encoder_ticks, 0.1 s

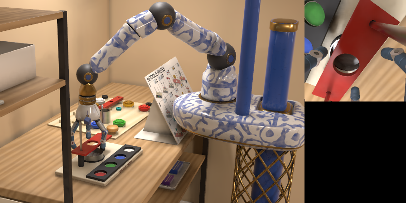R joints -55 54 -16 82 17 46 37, 447 384 76, 1 -1 -100, 100 -5 1, 98, tips 0 -59 146, 48 28 147, -48 27 147. Torso joints 593. Base. Camera -262 1713 725, 32 -90 -31, -94 -34 3
1418,2658,1865,2984,2244,2576,2465,98,0,-59,146,48,28,147,-48,27,147,593,0,0,2048

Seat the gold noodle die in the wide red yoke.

1417,2647,1862,2986,2241,2585,2466,97,0,-57,146,48,28,147,-49,28,147,593,0,0,2048
